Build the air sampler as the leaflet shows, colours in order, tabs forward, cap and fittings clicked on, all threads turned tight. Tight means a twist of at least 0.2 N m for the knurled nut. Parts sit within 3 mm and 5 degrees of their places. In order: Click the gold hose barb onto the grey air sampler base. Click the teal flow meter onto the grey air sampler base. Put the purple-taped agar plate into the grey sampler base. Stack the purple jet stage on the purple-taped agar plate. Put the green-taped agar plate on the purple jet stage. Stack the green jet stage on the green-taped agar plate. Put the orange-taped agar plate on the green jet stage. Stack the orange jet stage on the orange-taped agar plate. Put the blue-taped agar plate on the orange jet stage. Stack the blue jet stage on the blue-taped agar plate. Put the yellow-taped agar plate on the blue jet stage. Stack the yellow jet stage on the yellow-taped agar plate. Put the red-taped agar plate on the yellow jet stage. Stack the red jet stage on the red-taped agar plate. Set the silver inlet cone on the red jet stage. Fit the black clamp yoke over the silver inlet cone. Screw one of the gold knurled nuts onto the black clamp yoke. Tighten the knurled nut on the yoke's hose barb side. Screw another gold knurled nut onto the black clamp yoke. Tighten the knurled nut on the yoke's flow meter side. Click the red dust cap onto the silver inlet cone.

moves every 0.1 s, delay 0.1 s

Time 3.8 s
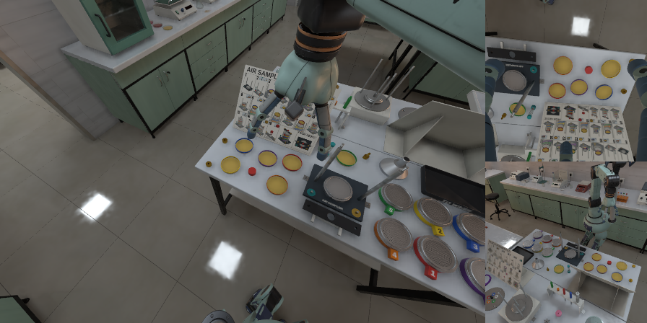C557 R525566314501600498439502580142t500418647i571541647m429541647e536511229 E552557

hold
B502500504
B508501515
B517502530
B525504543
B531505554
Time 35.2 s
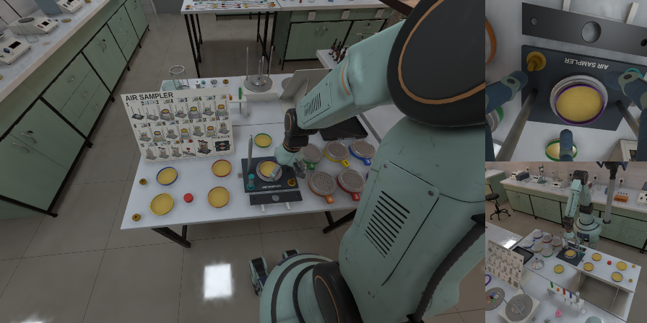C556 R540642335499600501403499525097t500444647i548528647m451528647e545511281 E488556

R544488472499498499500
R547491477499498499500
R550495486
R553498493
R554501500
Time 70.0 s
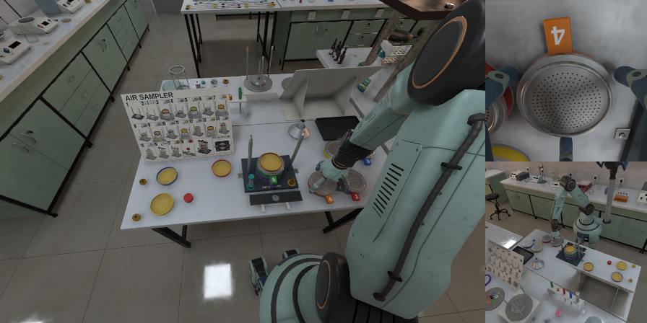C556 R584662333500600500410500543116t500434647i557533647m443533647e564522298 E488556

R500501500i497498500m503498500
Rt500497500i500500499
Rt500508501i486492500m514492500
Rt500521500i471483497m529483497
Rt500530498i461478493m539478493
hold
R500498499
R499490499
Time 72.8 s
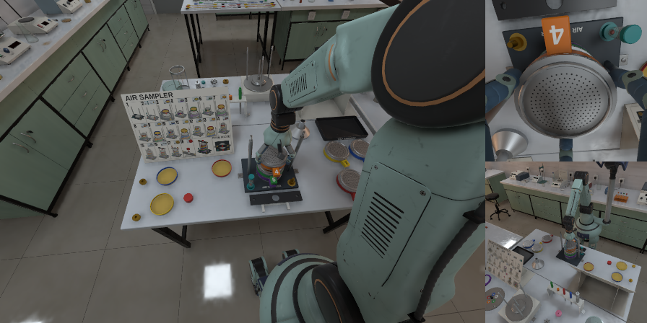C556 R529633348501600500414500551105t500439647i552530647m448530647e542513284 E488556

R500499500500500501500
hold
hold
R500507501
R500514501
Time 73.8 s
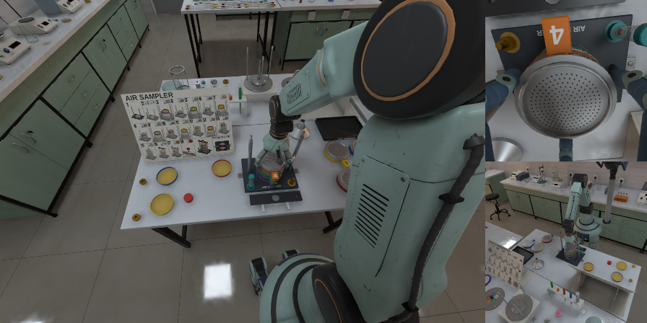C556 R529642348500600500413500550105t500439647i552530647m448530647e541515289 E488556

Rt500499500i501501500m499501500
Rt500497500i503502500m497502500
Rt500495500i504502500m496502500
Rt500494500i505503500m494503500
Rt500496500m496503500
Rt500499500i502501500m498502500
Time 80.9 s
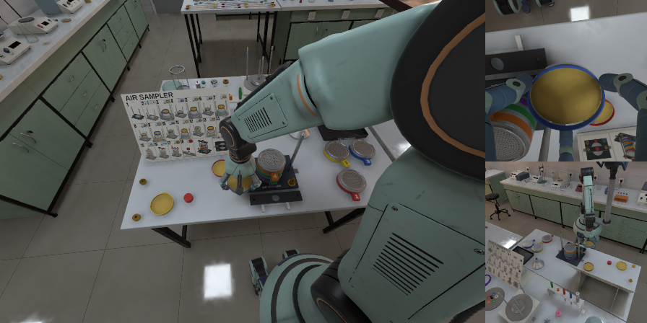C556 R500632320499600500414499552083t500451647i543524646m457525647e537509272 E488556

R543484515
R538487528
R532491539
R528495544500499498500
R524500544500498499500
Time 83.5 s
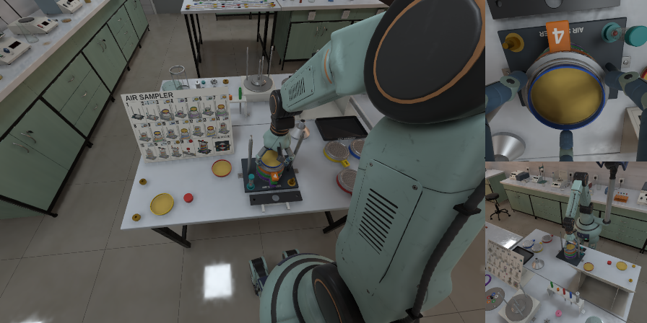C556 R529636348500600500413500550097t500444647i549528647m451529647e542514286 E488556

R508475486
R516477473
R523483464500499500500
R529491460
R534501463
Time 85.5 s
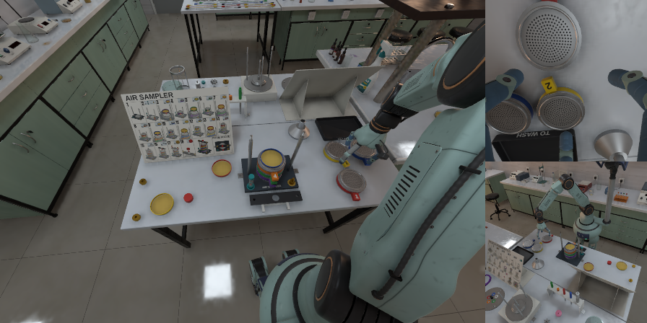C556 R611638352499600500414500551106t500439647i553531647m447530647e571521294 E488556

R547511524
R547512524500501499500
R544513523
R540513521501501499500
R530511515
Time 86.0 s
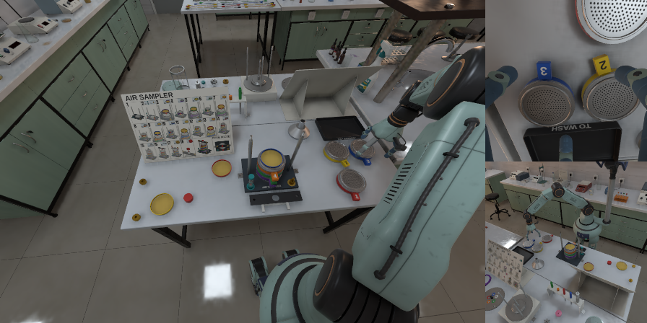C556 R636644365500600499414500552120t500432647i559534647m441534647e587537306 E488556

R520509509
R510506505
hold
hold
hold
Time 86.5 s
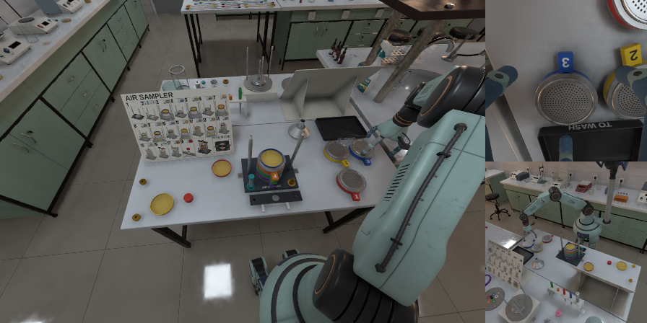C556 R643647368500600500415500552120t500432647i559534647m441534647e593545309 E488556

R500504507
R500509514
R500516521
R500520523
R500523517
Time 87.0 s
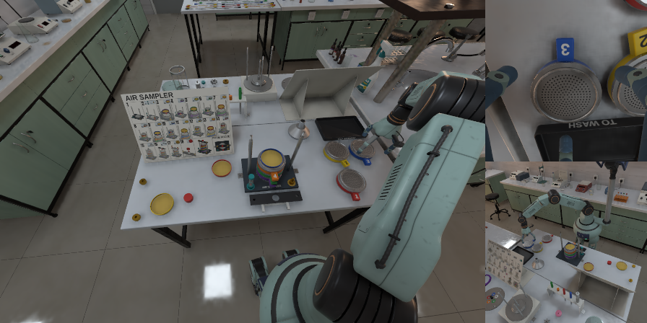C556 R644652375500600500415500552120t500432647i559534647m441534647e594551313 E488556

R500524509
R500520504
R500514502t500506500i495497500m505498500
R500507500i492495500m509495500
R500503499i496498500m504498500
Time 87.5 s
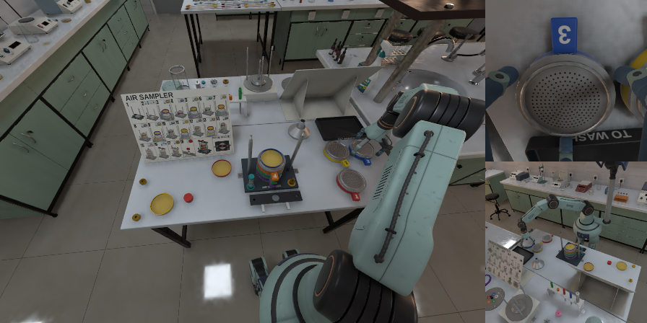C556 R644663379500600500415500552115t500435647i557533647m443533647e596560317 E488556

Rt500498500i496498500m504498500
Rt500503501i493496501m507496501
Rt500515500i478487499m523487499
Rt500528499i464479495m536479495
Rt500530497i461478492m539478492
hold
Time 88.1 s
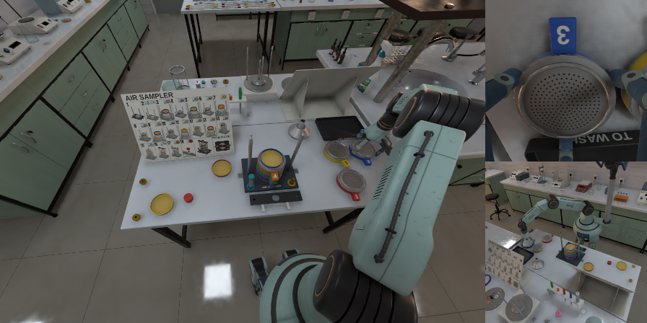C556 R644663379500600500415500552105t500438647i552530647m447530647e596560317 E488556

R501498500
R500489500
R499477499t500528498m538478493
R494467492t500527498i464480493m536479494
R487460484500499500500t500525499i465481494m535480495
R476466477t500524499i467482495m533481495
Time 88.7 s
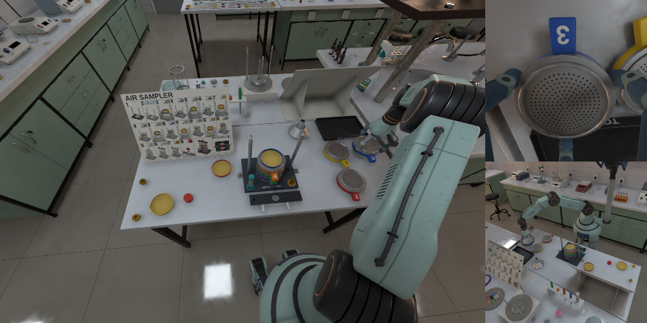C556 R642652376501600501415500552105t500438647i552530647m447530647e594554315 E488556

R466475473499499501500t500523499i468482495m532482496
R459481472499498501500i468483495
R456484471
R455486472499498500500
R455487472
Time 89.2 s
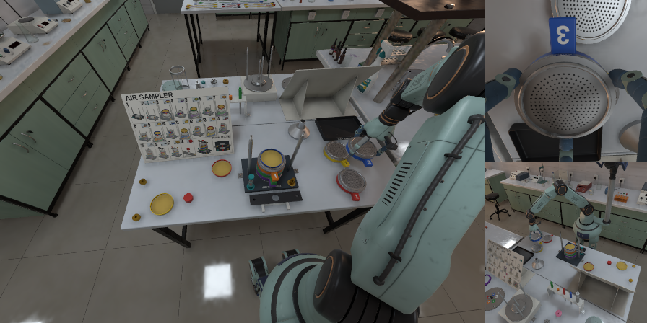C556 R622640362500600501413500550105t500438647i552530647m447530647e581531303 E488556

R456488473499498501500
R456488473
R455488473499498501500
R455488472
R455488472499499500500
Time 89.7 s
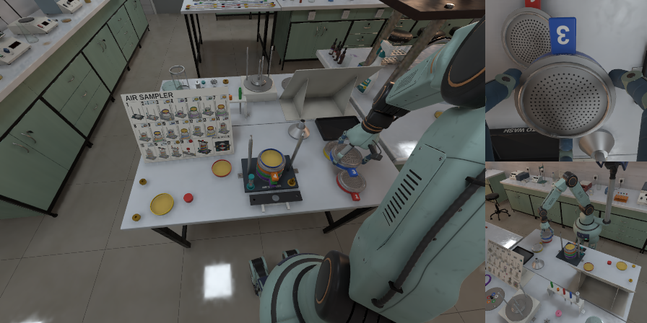C556 R597634347500600501412500547105t500438647i552530647m447530647e565516289 E488556

R456488472499498500500
R457488471499498501500
R457487471
R456486473500498501500
R454486475
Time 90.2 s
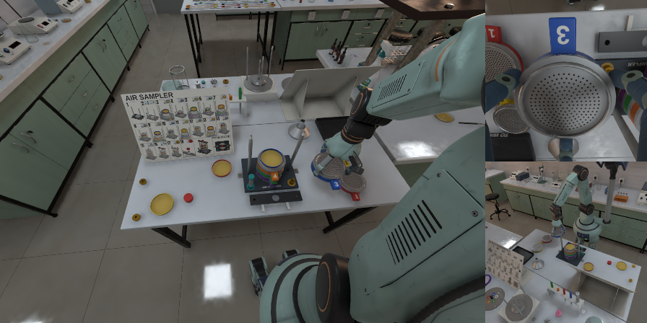C556 R576628333501600500411500545105t500438647i552530647m447530647e552507271 E488556

R452486480499498501500
R451487488
R451489503
R452492517
R457497530
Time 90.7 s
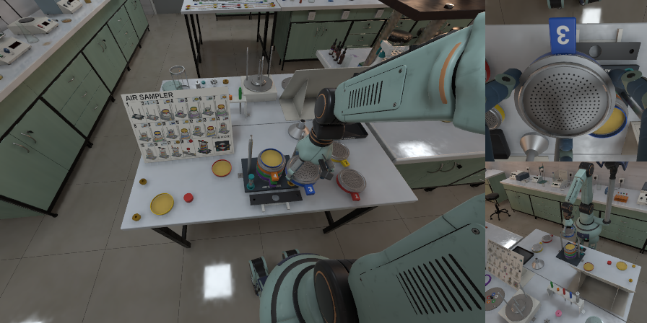C556 R547620326501600501409501542105t500438647i552530647m447530647e548504256 E488556

R463501538
R469506541
R475510539
R484513528500501501500
R491513516
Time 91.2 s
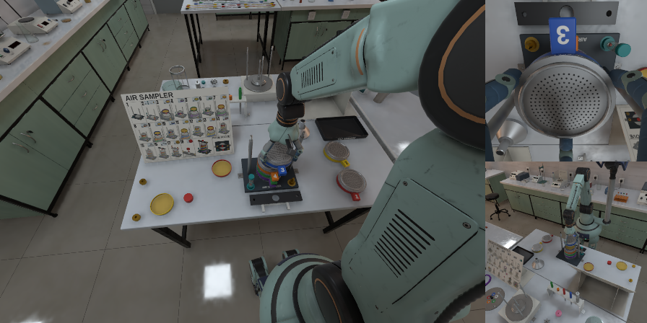C556 R530623345501600500410501543105t500438647i552530647m447530647e544509274 E488556

R496507507i468484495m532483496
hold
R500500500
R500500500
R500501501
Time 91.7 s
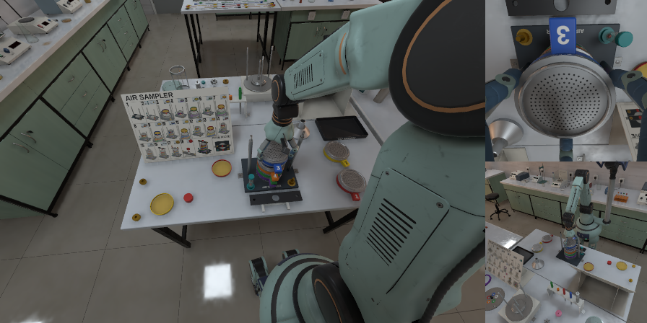C556 R529626348500600500410500543105t500438647i552530647m447530647e543511280 E488556

R499506501
R499513500
R499516500
R500514501
R500511500
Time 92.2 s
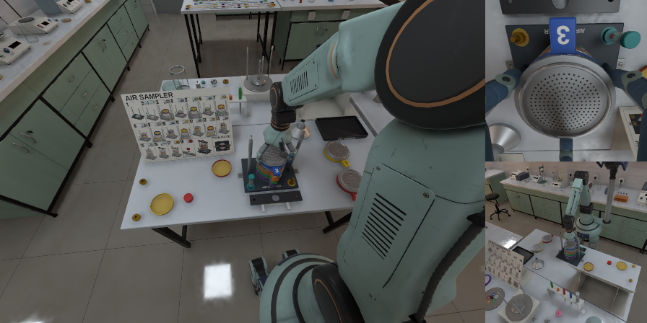C556 R528632348500600500410500543105t500438647i552530647m447530647e542512283 E488556

R500508500t500517500i476488498m525487498
R500503500t500506500i492496500m508496500
Rt500499500i501501500m499501500
Rt500497500i503502500m497501500
R500499500t500495500i504502500m496502500
Rt500494500i506503500m494503500
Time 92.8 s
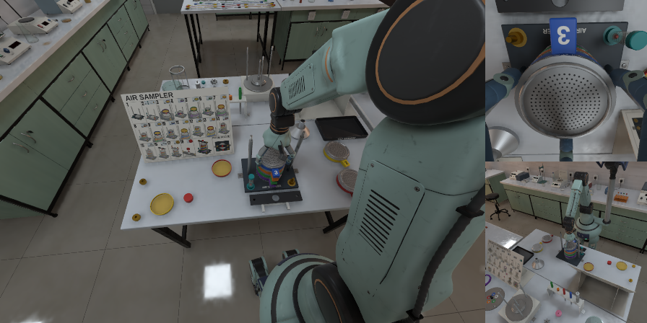C556 R528635348500600500410500543110t500436647i554531647m445532647e542513285 E488556

Rt500496500i504502500m496502500
Rt500499500m499501500
R500498500
R500490500
R500481498t500507500i496497500m505497500
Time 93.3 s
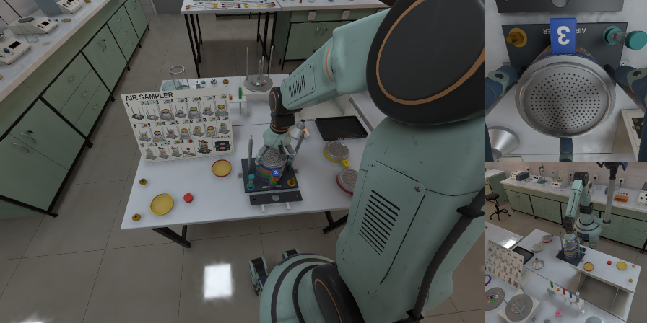C556 R528634348500600500410500543120t500432647i558534647m441534647e542513285 E488556

R499478489i491495500m509495500
R496479478500501500500t500505500m504497500
R491481465i496498500m504497500
R485485458500501500500i498499500m503498500
R477490457t500501500
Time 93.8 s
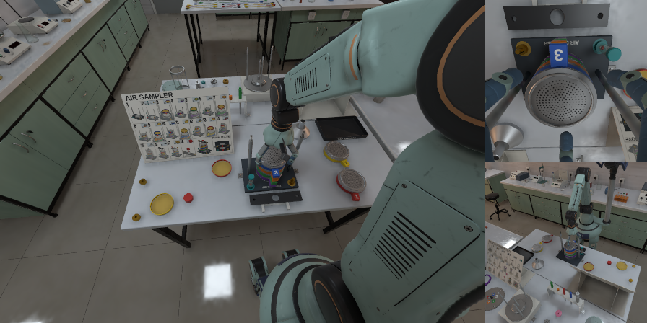C556 R526624339500600500410500544105t500438647i551529647m448530647e544508272 E488556

R469495460t500503500
R461502467499500501500
R456507474t500504500i495497500m506497500
R453510481i499500500m501500500
R451512486t500503500i496498500m504498500
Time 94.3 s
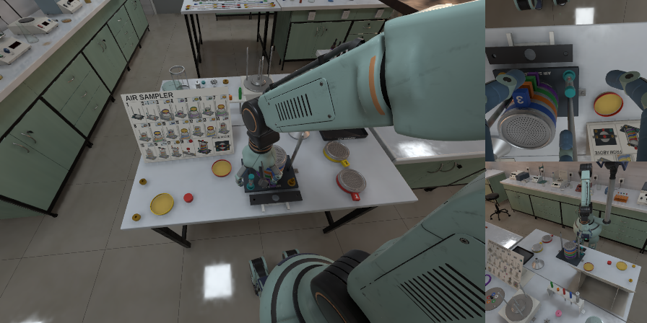C556 R508622319501600501411500545099t500441647i549528647m451528647e545505261 E488556

R449514490t500501500i502501500m497501500
R449516492
R450517495499499501500
R450517496m499501500
R449517497
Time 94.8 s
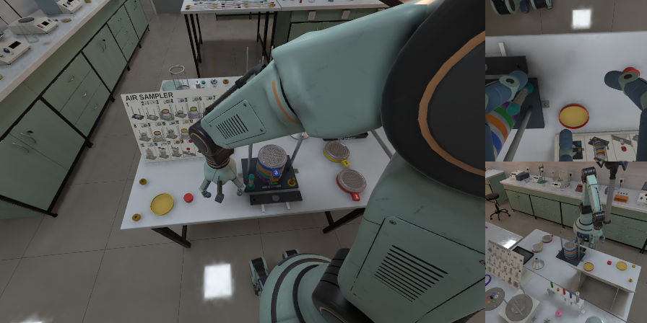C556 R482630314501600500410501544097t500443647i549528647m451528647e532509271 E488556

R449517498
R449516499500499501500
R449516499
R449516498
R449516496500499501500
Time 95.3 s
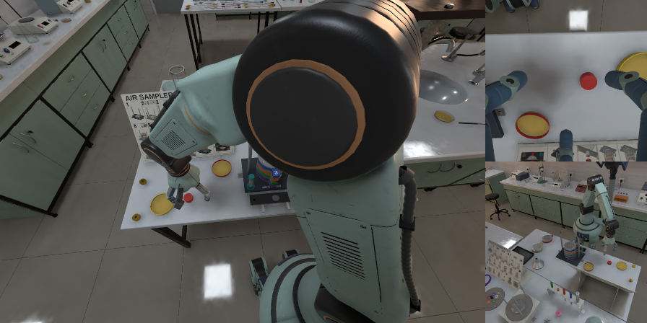C556 R454638313501600500410501543097t500443647i549528647m451528647e512519279 E488556

R450518496
R451521496500499501500
R456523497
R462524498
R473522498
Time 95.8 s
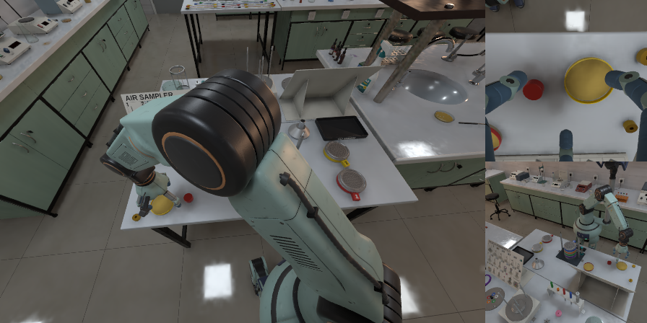C556 R428648311501600500409501542097t500443647i549528647m451528647e492535282 E488556

R485517499500499502500
R494509500
hold
R500501500
hold
